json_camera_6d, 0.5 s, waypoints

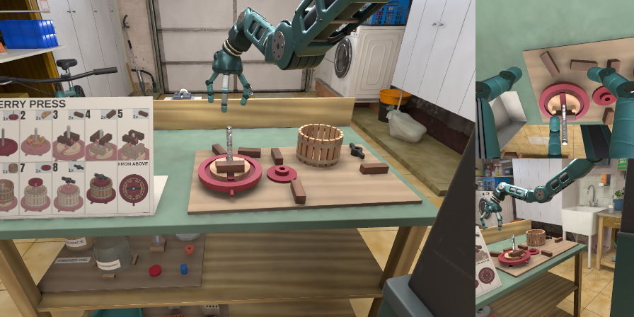R -37 -181 893, -6 90 44, 83 29 -47, 104, tips 0 -61 153, 52 30 152, -52 30 153. Base. Camera 458, 0 -88 -47
{"arm": {"position": [-0.037, -0.181, 0.893], "rotation": [0.548, -0.337, 0.766, 0.834, 0.290, -0.469], "gripper": 0.104, "thumb": [0.000, -0.061, 0.153], "index": [0.052, 0.030, 0.152], "middle": [-0.052, 0.030, 0.153]}, "base": [0.000, 0.000, 0.000]}

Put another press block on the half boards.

{"arm": {"position": [-0.037, -0.071, 0.951], "rotation": [0.548, -0.337, 0.766, 0.834, 0.290, -0.469], "gripper": 0.105, "thumb": [0.000, -0.061, 0.153], "index": [0.052, 0.030, 0.152], "middle": [-0.053, 0.030, 0.153]}, "base": [0.000, 0.000, 0.000]}
